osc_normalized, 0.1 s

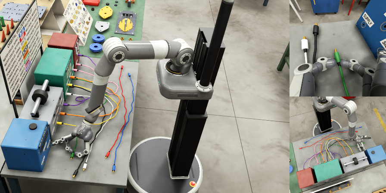R 631 294 8, 41 52 -75, 86 -49 14, 10, tips 0 -16 157, 30 118 162, 0 17 159, -30 119 162. Base. Camera 465 1417 1490, -13 -73 -67, -99 8 9

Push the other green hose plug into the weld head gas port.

[-0.001, 0.002, -0.002, 0.000, 0.000, 0.000, 1.00, 0.000, 0.000, 0.000, 0.000, 0.000, 0.000, 0.000, 0.000, 0.000, 0.000, 0.000, 0.000, 0.000, 0.000, 0.000]
